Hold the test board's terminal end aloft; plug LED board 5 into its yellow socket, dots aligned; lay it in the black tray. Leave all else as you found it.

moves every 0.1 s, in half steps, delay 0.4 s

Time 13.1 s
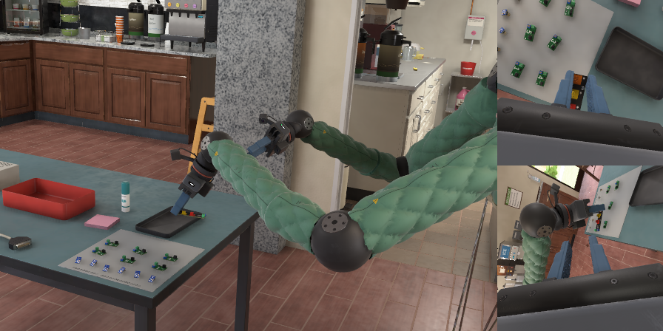C517 R501613636428529437478577560028e646642724 L455645608451587507516501599021e549611496

R441566455456512493500 L502490490504444500500e499512560
R453550465460510493500 L508492494502450500500
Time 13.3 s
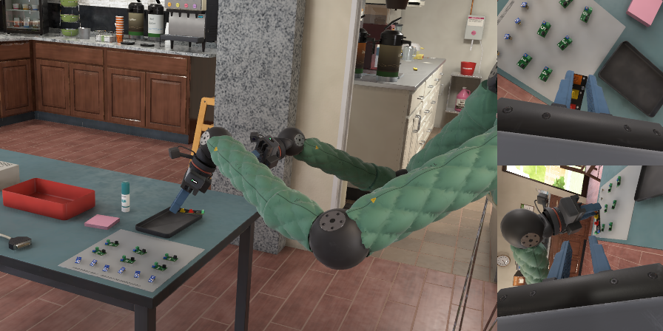C517 R493621631425521437484587548028e645651712 L454643606450587499496499600021e548611499

R468532477464508495500 L512492500502458500500
R484516488474506497500 L514496502502470500500
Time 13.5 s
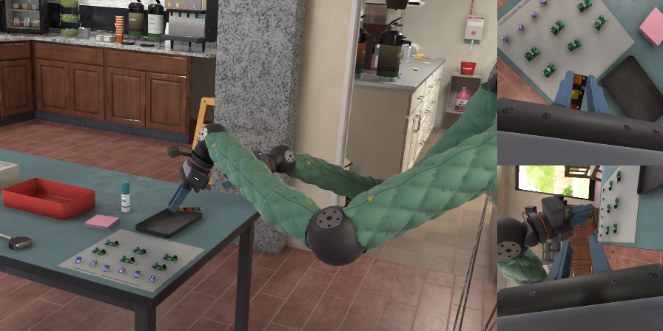C517 R485630625423514438490594534028e643657700 L453642604452587489474498597021e548611504

R494504494 L510498502500484500500
R500498498496502500500
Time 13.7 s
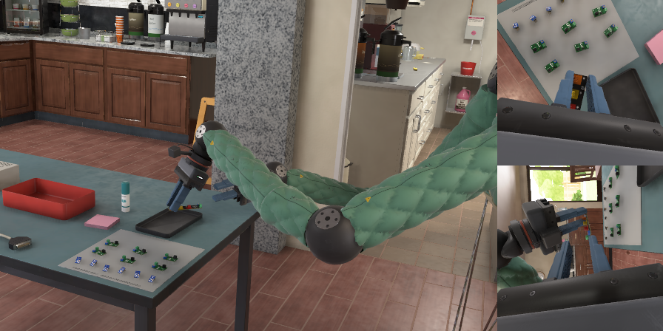C517 R479637621421506440493598519028e642662691 L453641603455587481456497590021e548613509

L502496500
R502498498500500500500
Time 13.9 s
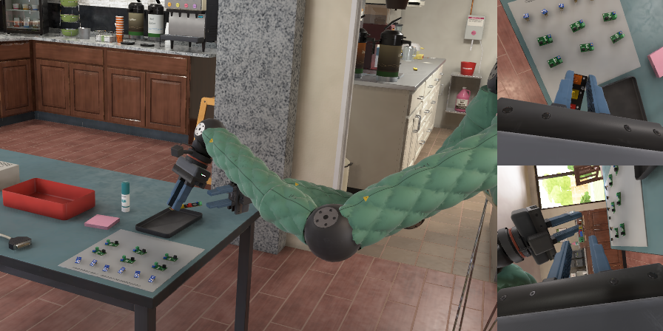C517 R476640619419500441495600507028e641664684 L454641603459588476444496582021e548614513

R496496494
R484496484500498498500
